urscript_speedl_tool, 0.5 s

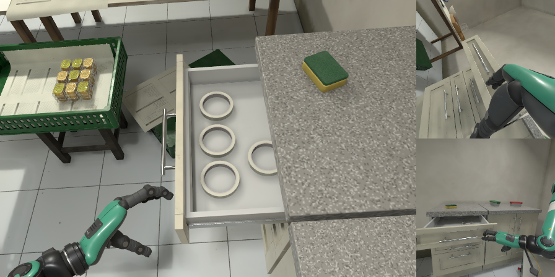R -162 717 227, 71 68 16, 32 -52 79, 119, tips 21 -14 152, 30 130 154, 6 130 154. Camera 702, -4 84 54, 100 5 0

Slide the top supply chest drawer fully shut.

speedl(in_tool([-0.065, 0.039, 0.079, 0.00, 0.00, -0.01]), a=5)
rq_move(0)
set_thumb([0.000, 0.000, 0.000])
set_index([0.000, 0.000, 0.000])
set_middle([0.000, 0.000, 0.000])
